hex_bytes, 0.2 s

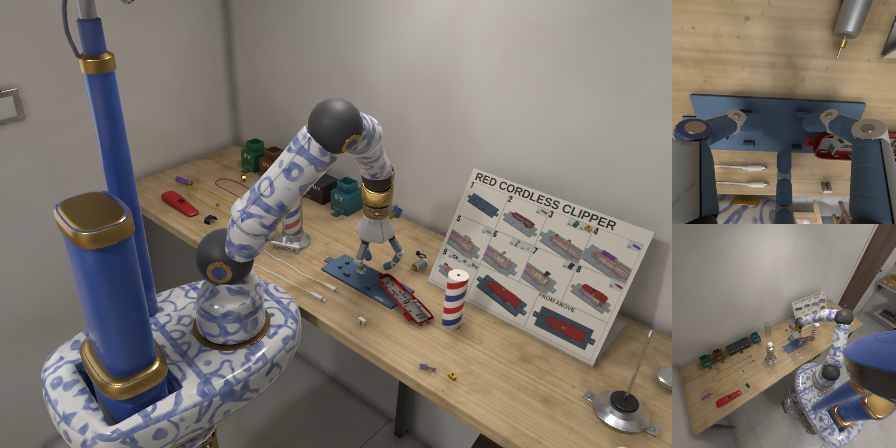R 105 831 1183, 1 100 0, 35 0 -94, 48, tips 0 -33 137, 27 16 137, -27 16 137. Base. Camera 872, 1 52 86, 100 -1 0

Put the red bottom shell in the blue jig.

8007FD7F88008008009A78007E081681781480B7E1812813800800800
